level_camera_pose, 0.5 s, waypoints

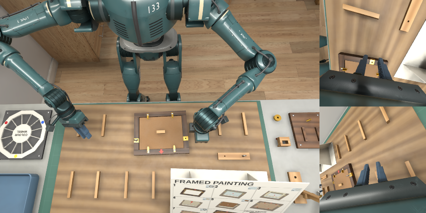R -366 818 175, 30 80 -52, -89 43 14, 20. L 120 825 181, -1 100 -1, 0 -1 -100, 30. Base. Camera 923, -5 94 35, 100 5 0
R408704294530580448411543514020 L530706295499600499500499400030 B500500500

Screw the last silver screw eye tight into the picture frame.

L575711278500600499500499400030
